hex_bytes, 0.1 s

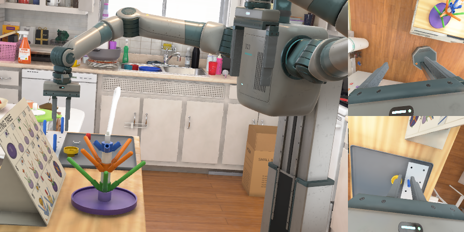R -374 503 1904, 1 100 -1, -99 1 -17, 31. L 202 176 1313, 0 100 0, -42 0 91, 128. Camera 1519, 2 22 98, 100 -9 0

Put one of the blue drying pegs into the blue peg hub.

79882F8307FF7F27FDC1C800800800800800800000
